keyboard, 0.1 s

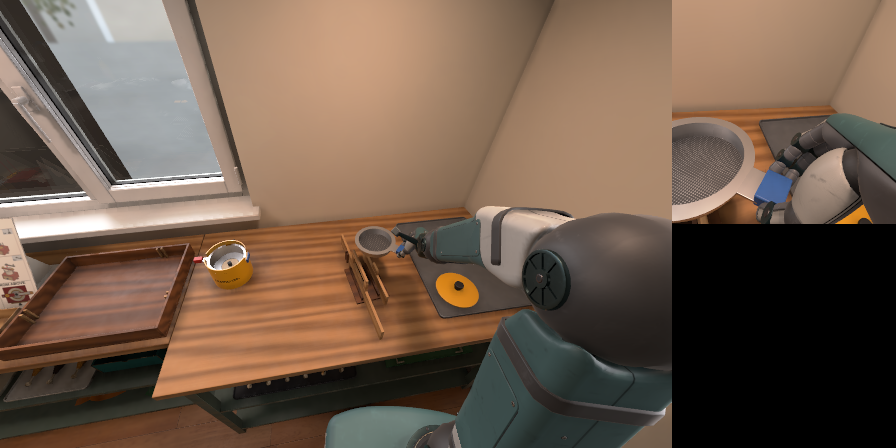R 206 565 511, -34 91 25, 59 -1 81, 26, tips 15 25 124, 24 66 125, 6 66 125. Base. Head 4 42. Camera 769, 0 67 74, 100 0 0

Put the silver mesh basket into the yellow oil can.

> a28 w4 q3 x15
